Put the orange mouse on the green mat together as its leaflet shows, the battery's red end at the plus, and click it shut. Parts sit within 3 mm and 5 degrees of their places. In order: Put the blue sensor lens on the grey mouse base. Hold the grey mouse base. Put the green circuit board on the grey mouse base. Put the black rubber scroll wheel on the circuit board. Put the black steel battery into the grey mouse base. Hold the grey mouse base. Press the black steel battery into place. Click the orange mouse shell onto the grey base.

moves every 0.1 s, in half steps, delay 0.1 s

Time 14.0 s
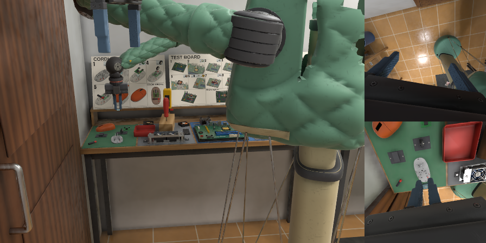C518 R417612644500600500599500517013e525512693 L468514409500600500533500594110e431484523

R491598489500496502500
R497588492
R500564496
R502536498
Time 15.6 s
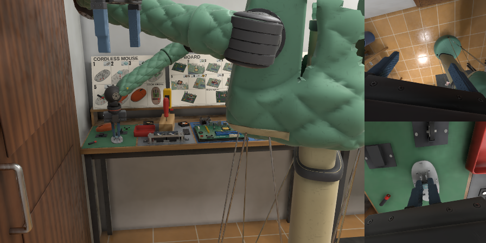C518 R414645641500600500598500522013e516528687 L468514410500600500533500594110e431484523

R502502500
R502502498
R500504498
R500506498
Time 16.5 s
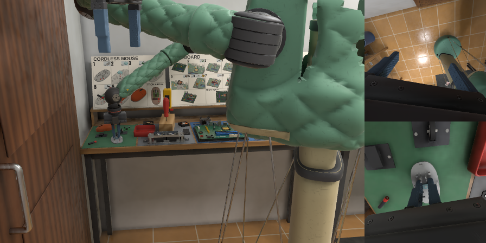C518 R414646641500600500598500522013e515529687 L468514410500600500533500594110e431484524

hold
hold
R502490498
R502480498
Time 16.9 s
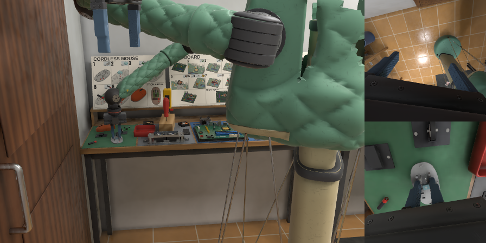C518 R414647641500600500598500522020e515529687 L468514410500600500533500594110e431484524

R502460502
R503440510
R508440532500502500528
R514458559500506500500e523486514
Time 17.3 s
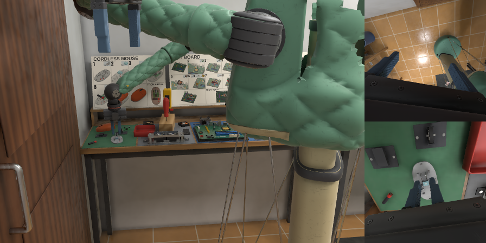C518 R414638643500600501598500522020e519524690 L468514410500600500533500594110e431484523

R516476581500508500500e529494516
R516488589500508500500e523502512
R519498595500510500500e525506512
R516500591500508500500
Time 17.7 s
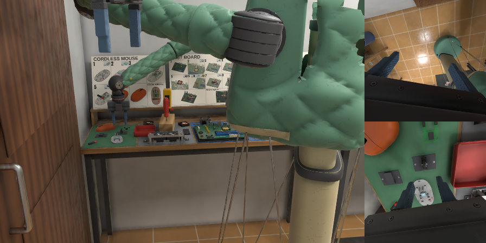C518 R418634661500600500599500516048e528522695 L468514410500600500533500594110e431484523

R516512581500508500500
R514528563500506500500
R509534541502504500500
R503528520
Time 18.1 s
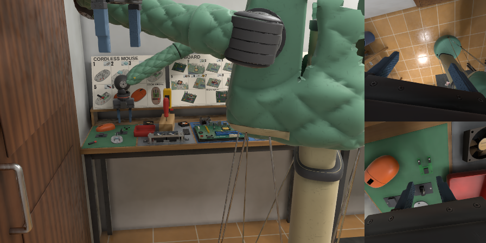C518 R421639678500600500599500511048e533525696 L468514410500600500533500594110e430484523

R502518502
hold
hold
hold
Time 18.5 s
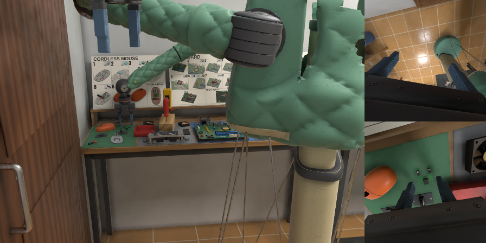C518 R421643679500600500599500510048e532527696 L468514410500600500533500594110e430484523

R502496498
R502502498
R502510498498502500500
R502516496
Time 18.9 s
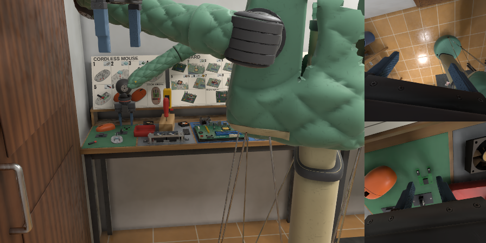C518 R421643680500600500599500510048e532527696 L468514410500600500533500594110e431484523

R502518498
R502516498
R502510498
R502504498
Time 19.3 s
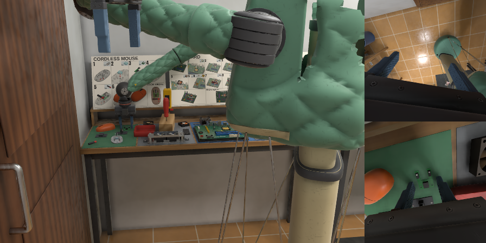C518 R421648679500600499600500509048e531530695 L468514410500600500533500594110e430484523

hold
R502498498502500502478
hold
R502498498500500500500
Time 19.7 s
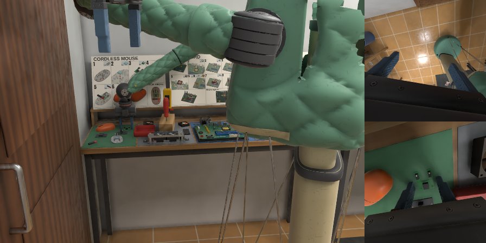C518 R421648679500600500600500509048e531530695 L468514409500600500533500594110e431484523

hold
hold
hold
hold
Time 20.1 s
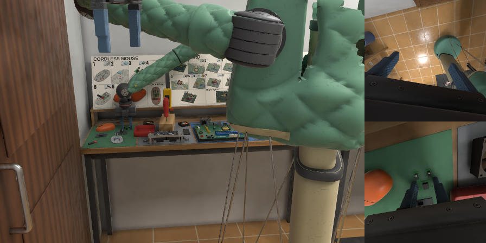C518 R421648679500600500600500509033e531530695 L468514410500600500533500594110e431484523

hold
R502482498
R502464494e488488497
R498440476
R495428454500496500500
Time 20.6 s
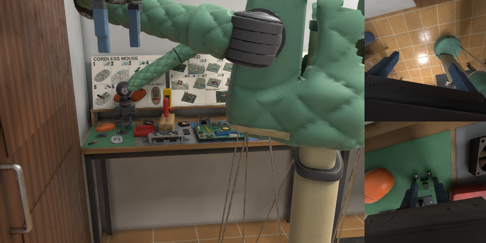C518 R421645679499600500600501509033e532527696 L468514410500600500533500594110e431484523

R489440423500492500500
R485468397500490498500
R482488389500490498500e440506470
R480498393500490500500e440508468
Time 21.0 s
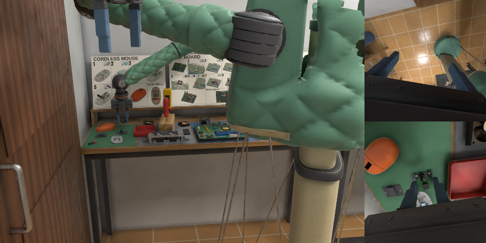C518 R418634663500600500599500514033e529523695 L468514409500600500533500594110e430484523

R483510403500490500500e439516466
R490520418500492500500e446524468
R494524448e460524475
R498524478e473520482
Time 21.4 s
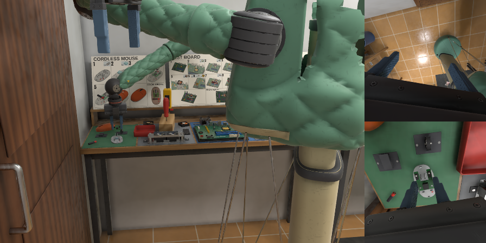C518 R415636643500600500598500521033e519524689 L468514410500600500533500594110e431484524

R502516494498498500500
hold
hold
hold
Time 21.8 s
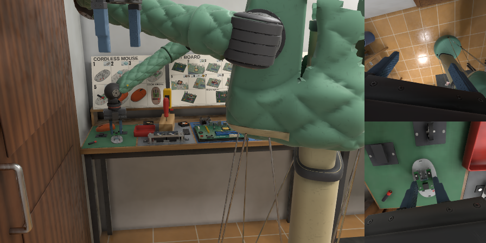C518 R414641640500600499597500522033e517526688 L468514410500600500533500594110e431484524

hold
hold
R502502496502500500500
R502510496
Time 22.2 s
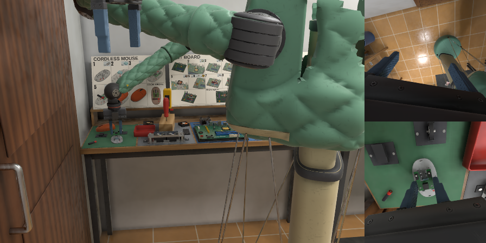C518 R414640640500600499597500522033e516526688 L468514409500600500533500594110e431484523

R502512496502502500500
R502510498
R502506498
R502506498e487508489
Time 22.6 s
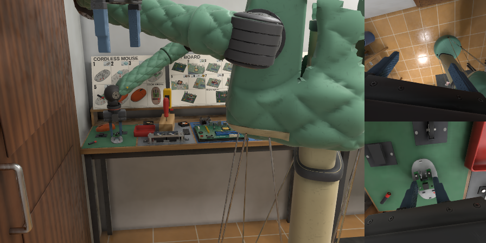C518 R414643640500600500598500522033e515527687 L468514410500600500533500594110e431484523

R502504498e483504487
R502504498e485508489
R502504498e485516489
R502502498e489516491
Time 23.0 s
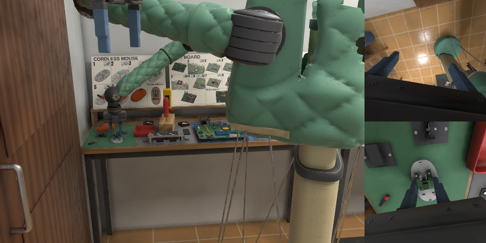C518 R414645640500600500598500521033e515527686 L468515409500600500533500594110e430484523

hold
hold
hold
R502500498500498500510
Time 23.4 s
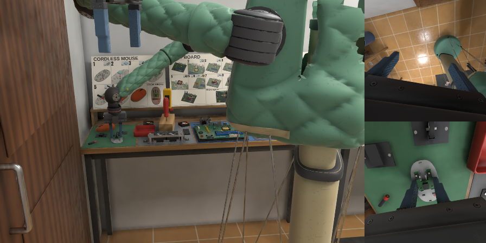C518 R414645640500600500598500521033e515527686 L468514410500600500533500594110e430484524

R502500498500498500509
hold
hold
R502494498
